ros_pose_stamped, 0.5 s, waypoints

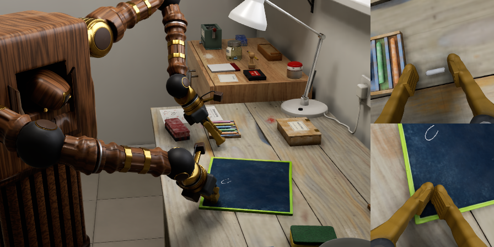R 470 221 21, -7 68 -73, 100 10 0, 0. L 274 522 33, 41 41 -81, 70 -71 0, 46. Camera 1143 -709 682, -58 72 -37, 78 63 -2
right_pose: {position: {x: 0.4698, y: 0.2211, z: 0.0208}, orientation: {x: -0.624, y: -0.688, z: -0.249, w: 0.274}}
right_gripper: {position: 0.0000}
left_pose: {position: {x: 0.2739, y: 0.5223, z: 0.0325}, orientation: {x: -0.881, y: -0.363, z: -0.282, w: 0.116}}
left_gripper: {position: 0.0457}

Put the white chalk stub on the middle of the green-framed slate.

right_pose: {position: {x: 0.4699, y: 0.2212, z: 0.0174}, orientation: {x: -0.624, y: -0.689, z: -0.248, w: 0.273}}
right_gripper: {position: 0.0002}
left_pose: {position: {x: 0.2757, y: 0.5226, z: 0.0169}, orientation: {x: -0.881, y: -0.362, z: -0.281, w: 0.115}}
